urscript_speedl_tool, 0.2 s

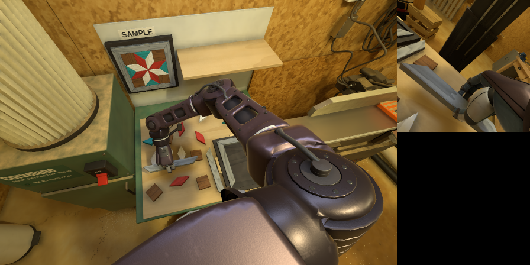R -117 650 247, 0 100 0, 21 0 -98, 22, tips 12 22 104, 20 56 105, 5 56 105, -9 35 47, -18 35 43. Base. Head -32 58. Camera 758, 0 85 53, 100 0 0

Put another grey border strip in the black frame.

speedl(in_tool([0.002, 0.000, 0.043, 0.00, 0.00, 0.00]), a=5)
rq_move(233)
set_thumb([0.000, 0.000, 0.000])
set_index([0.000, 0.000, 0.000])
set_middle([0.000, 0.000, 0.000])
set_ring([0.000, 0.000, 0.000])
set_little([0.000, 0.000, 0.000])
set_base([0.000, 0.000, 0.00])
set_head([0.00, 0.00])
